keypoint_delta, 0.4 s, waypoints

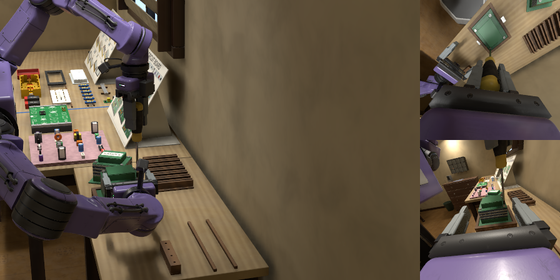R -194 669 1529, -27 0 96, 96 0 27, 94. L -177 553 1613, 0 100 0, 56 0 83, 33. Base. Camera 1591, 1 35 94, 100 -2 0

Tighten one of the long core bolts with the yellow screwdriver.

R500498500501503500501503500 L500499500462501474539501526 B500500500
